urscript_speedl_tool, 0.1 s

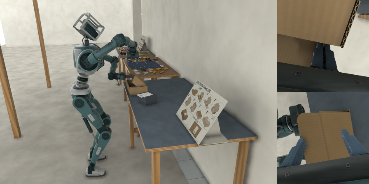R -71 484 2121, -9 91 40, 98 1 18, 75. L -81 638 2196, 98 10 17, -18 1 98, 2. Base. Camera 1567, -1 34 94, 100 2 0

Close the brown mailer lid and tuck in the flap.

speedl(in_tool([-0.041, -0.009, 0.084, 0.00, 0.00, 0.00]), a=5) # right
rq_move(81) # right
speedl(in_tool([0.000, 0.000, 0.000, 0.00, 0.00, 0.00]), a=5) # left
rq_move(255) # left
set_base([0.000, 0.000, 0.00])
